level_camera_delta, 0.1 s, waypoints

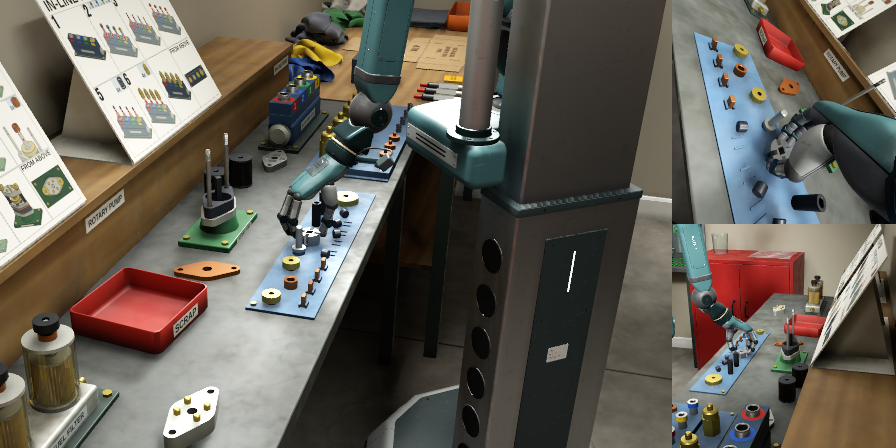R -23 646 1347, 0 100 0, -92 0 -39, 30, tips 15 25 124, 21 70 125, 4 71 125. Base. Camera 1472, 1 42 91, 100 -3 0

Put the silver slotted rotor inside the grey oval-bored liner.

R500470500500501500485t502523493i499483495m501492498 B501500500
